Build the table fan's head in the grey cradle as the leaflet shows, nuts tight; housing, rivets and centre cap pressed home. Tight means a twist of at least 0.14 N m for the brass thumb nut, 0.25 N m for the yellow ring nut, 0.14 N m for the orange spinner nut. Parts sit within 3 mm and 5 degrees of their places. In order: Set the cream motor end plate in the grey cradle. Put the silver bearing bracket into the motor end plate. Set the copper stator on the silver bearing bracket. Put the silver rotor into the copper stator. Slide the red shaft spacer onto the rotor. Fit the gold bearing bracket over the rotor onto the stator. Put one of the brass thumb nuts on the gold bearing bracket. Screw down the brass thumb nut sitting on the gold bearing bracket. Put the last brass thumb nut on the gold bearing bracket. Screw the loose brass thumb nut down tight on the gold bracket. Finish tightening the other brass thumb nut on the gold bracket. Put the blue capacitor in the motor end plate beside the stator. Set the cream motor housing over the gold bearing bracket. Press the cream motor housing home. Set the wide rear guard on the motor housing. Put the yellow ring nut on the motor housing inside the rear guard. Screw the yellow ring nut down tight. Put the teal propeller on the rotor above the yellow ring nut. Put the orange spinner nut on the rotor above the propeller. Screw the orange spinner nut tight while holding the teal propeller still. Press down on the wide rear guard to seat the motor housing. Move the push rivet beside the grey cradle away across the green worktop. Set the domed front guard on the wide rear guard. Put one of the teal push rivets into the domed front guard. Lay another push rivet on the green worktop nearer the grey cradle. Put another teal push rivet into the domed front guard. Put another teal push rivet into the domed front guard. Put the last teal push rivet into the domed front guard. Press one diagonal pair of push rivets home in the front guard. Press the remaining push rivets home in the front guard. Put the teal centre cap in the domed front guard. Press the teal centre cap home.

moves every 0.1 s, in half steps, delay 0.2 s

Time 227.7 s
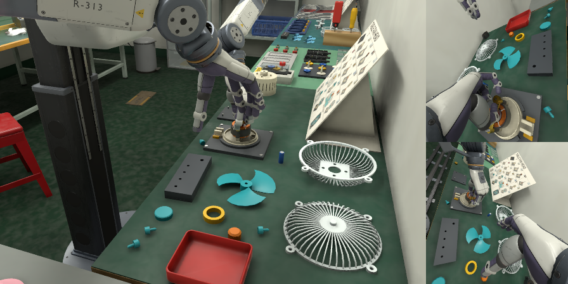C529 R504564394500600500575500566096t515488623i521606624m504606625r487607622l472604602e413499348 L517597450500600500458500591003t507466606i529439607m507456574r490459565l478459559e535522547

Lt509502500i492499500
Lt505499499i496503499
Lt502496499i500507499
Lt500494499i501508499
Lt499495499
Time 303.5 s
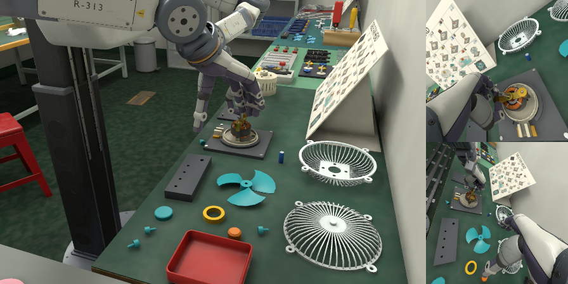C529 R505564394500600500575500566096t515488623i521606624m504606625r487607622l472604602e413499348 L522597465498600502400498506004t517468606i520440608m506456574r490459566l478460559e530538542

Lt497494498i502506498
hold
Lt496501500i503500500
Lt496503500i504497500
Lt498503500i503496500
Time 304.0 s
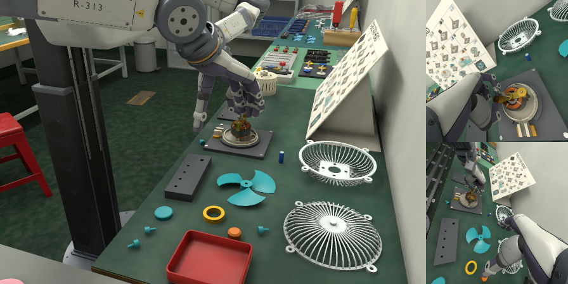C529 R504564394500600500575500566096t515488623i521606624m504606625r487607622l472604602e413499348 L522597465498600502400498506002t510466606i526443608m506456574r490459566l478460559e530538542

Lt503503500i498495500
Lt508503500i492495500
Lt511503500i489496500
Lt509501500i492499500
Lt505499499i496502499
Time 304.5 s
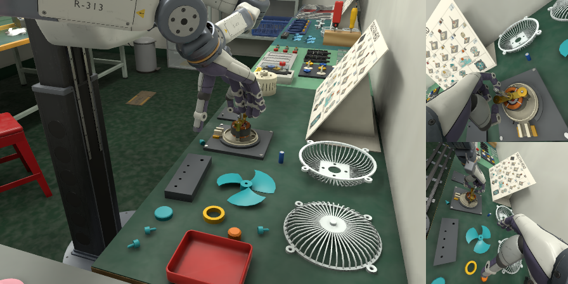C529 R505564394500600500575500566096t515488623i521606624m504606625r487607622l472604602e413499348 L522597466498600502400498506008t510470606i526437608m506456574r490459566l478460559e530538542

Lt501496499i499506499
Lt500494499i500508499
Lt499495499i501506499
hold
Lt498496499i502504498
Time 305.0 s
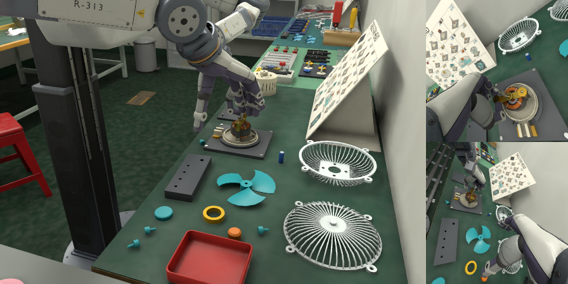C529 R505564394500600500575500566096t515488623i521606624m504606625r487607622l472604602e413499348 L522597465498600502400498506006t518469605i518440607m506456574r490459566l478460559e530538542

Lt497496499i503504498
Lt496496499
Lt495495499i503505498
Li503506498
Lt496494498i503506498
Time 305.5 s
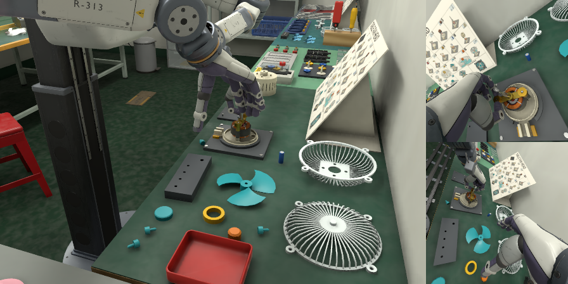C529 R504564394500600500575500566096t515488623i521606624m504606625r487607622l472604602e413499348 L522597466498600502400498506004t516467606i521440608m506456574r490459566l478460559e530538542

hold
Lt497500500i502501500
Lt496502500i503497500
Lt496503500i503496500
Lt500503500i500495500
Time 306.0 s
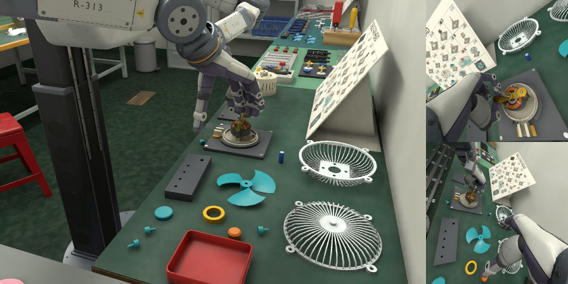C529 R504564394500600500575500566096t515488623i521606624m504606625r487607622l472604602e413499348 L522597465498600502400498506001t509466606i526443608m506456574r490459566l478460559e530538542

Lt506503500i495495500
Lt511503500i491496500
Lt511502500i491498500
Lt507500500i494501500
Lt503497499i498505499
